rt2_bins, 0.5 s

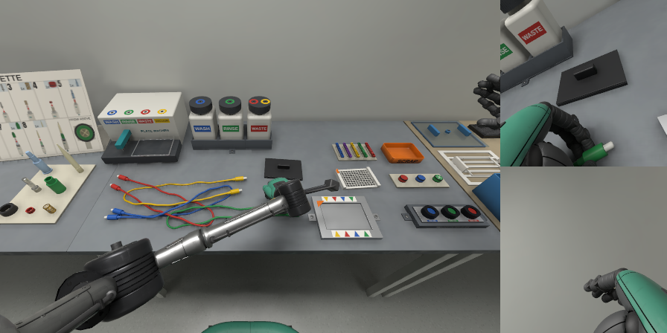R 469 -454 364, 50 86 8, 82 -50 29, 96, tips 15 -12 123, 21 106 124, 4 106 125, -13 107 122, -28 104 102. L 471 -103 13, 4 -12 -99, -97 -25 -1, 8, tips 16 -38 122, 23 -62 125, 6 -60 123, -10 -40 58, -21 -40 53. Base. Head 0 43. Camera 109 0 566, 68 0 -73, 0 -100 0

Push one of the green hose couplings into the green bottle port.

0 128 128 128 128 128 128 0 128 128 128 128 128 128 128 128 128 128 128 128 128 128 128 137 134 177 154 116 107 255 128 129 129 129 127 129 128 128 129 128 128 128 127 127 126 128 128 128 128 128
